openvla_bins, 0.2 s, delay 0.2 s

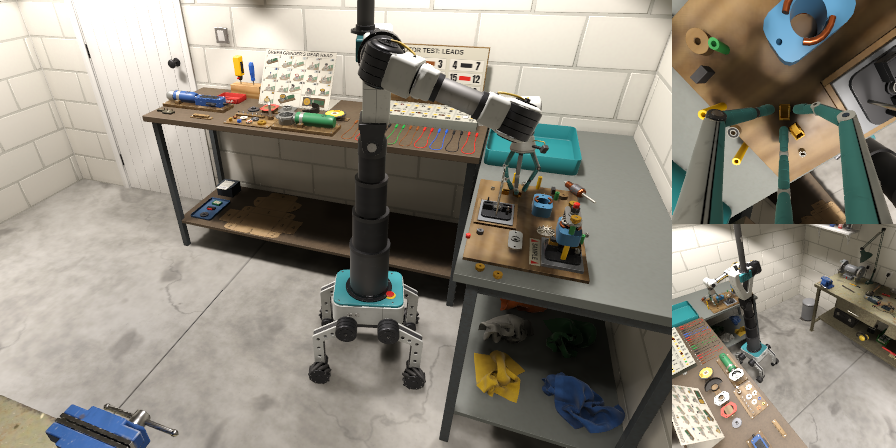R 655 -126 1595, 7 88 47, -100 8 0, 34, tips 0 -23 200, 20 11 200, -21 12 200. Base. Camera 1658, -2 -84 -54

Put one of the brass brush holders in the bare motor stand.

128 128 128 128 128 128 28 128 128 128 128 128 128 128 128 128 128 128 128
